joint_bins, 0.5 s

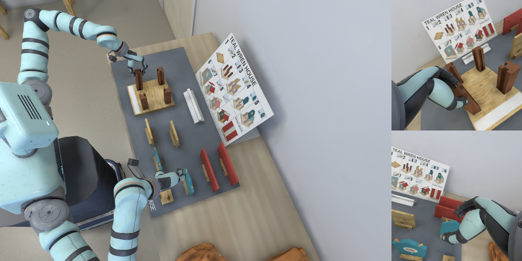R joints 90 89 -34 122 -123 98 -124, 501 -215 264, 13 43 -89, 96 -29 0, 48, tips 13 9 104, 18 70 105, 4 70 105. L joints 80 102 -55 119 -99 63 -148, 511 284 138, -8 -35 -93, -100 1 8, 24, tips 13 -20 104, 18 -56 105, 3 -56 105. Torso joints 146. Base. Camera 463 -379 1044, 20 33 -92, 94 -34 9

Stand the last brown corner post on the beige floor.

128 128 128 128 128 128 128 153 128 128 128 128 128 128 128 128 128 129 132 129 153 93 127 154 30 128 128 128 128 128 128 128 128 128 128 128 128 128
